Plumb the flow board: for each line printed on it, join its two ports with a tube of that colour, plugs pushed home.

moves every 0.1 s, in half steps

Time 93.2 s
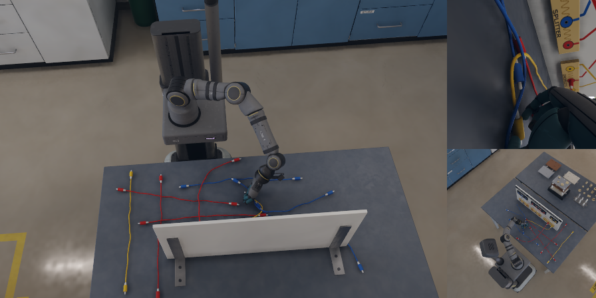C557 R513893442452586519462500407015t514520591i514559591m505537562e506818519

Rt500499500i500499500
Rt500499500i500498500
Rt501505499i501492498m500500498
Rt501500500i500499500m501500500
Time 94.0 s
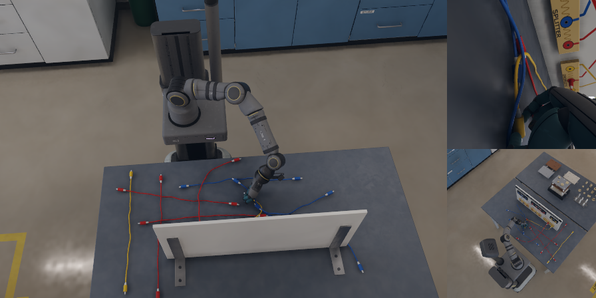C557 R513893442452586519462500407008t514524591i515552592m505537562e506818519

Rt500504500i500495500
Rt500500499i500499499
Rt501507497i501493497m500500499
Rt502513494i503488493m500500497
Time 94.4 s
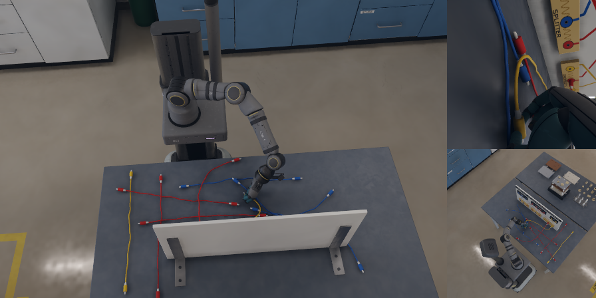C557 R513893442452586519462500408004t514526590i515549591m505537562e506818519

R498498500t502515493i503486492
R494488500t502515493i501487492m500500497
R486478505i499488493m500500497e499482514
R474468507e497472522
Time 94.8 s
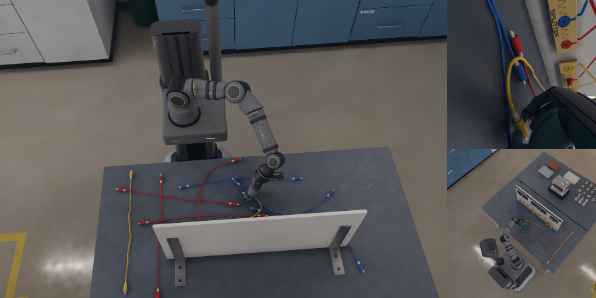C557 R512891443453586519462500407002t514527590i516548591m505537558e506817520

R460464510i502487492m500500497e495464526
R448462508e491456526
R436458505e487452525
R430458501t502514492m500500498
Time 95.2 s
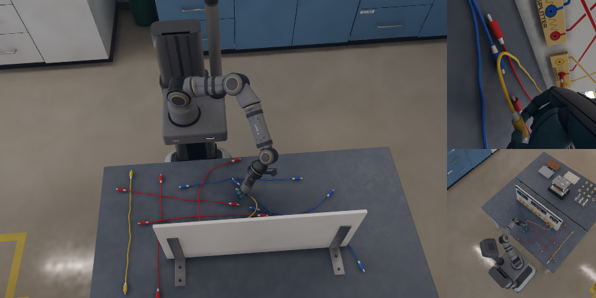C557 R504885444453586519462500407002t514528590i516548591m505537555e504810524

R426458497
R426460495
R426460493i502486492m500501499
R432464493
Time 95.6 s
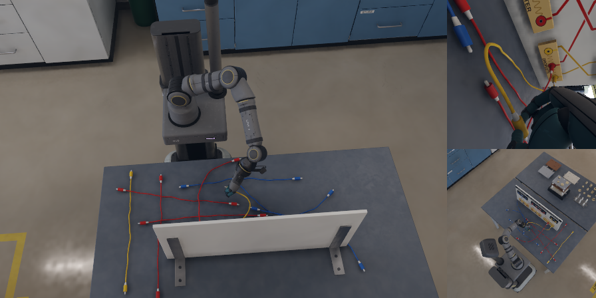C557 R492878443453586519462500407002t514528590i516548591m505537554e501803526

R440468495
R458480496
hold
R490496498
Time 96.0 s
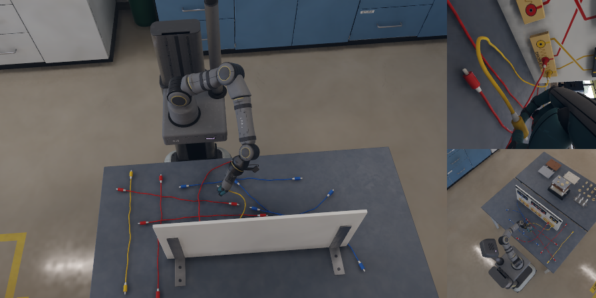C557 R486875443453586519462500407002t513528590i516548591m505538553e499799527

hold
hold
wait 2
R532482499
R568466497
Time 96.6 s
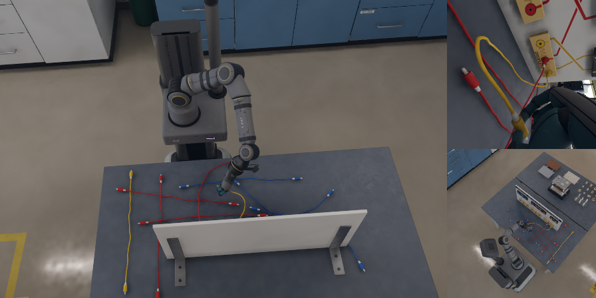C557 R487875443452586519462500408002t513528590i516548591m505538553e499798527

R596454498
R608450497
R610448499
R604448500
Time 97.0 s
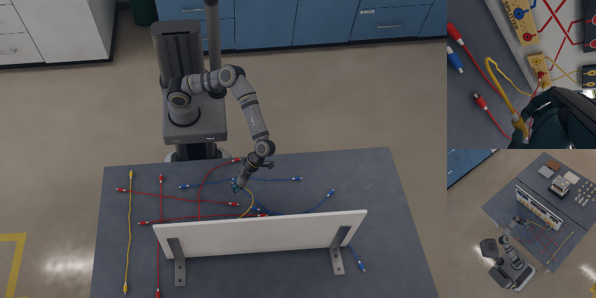C557 R503867442452586519462500408002t513528590i516548591m505538553e500801525

R576462501
Rt504514493m500500499
hold
hold
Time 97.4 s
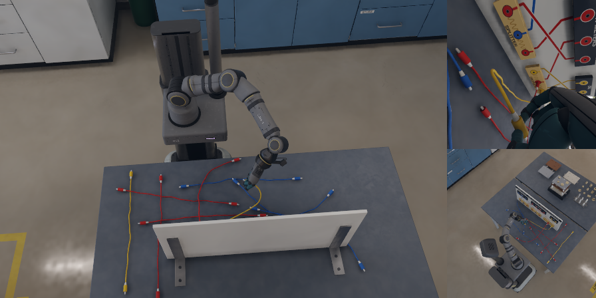C557 R513863442452586519462500408002t514528590i516548591m505538553e501804523

hold
hold
hold
B503503500
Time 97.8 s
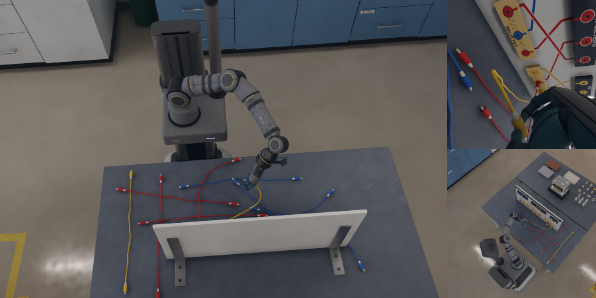C557 R513863442452586519462500408003t515528590i516548591m505538552e501804523

B511513500
B521525500
R504502494502500500500 B528535501
R504502494 B531538501
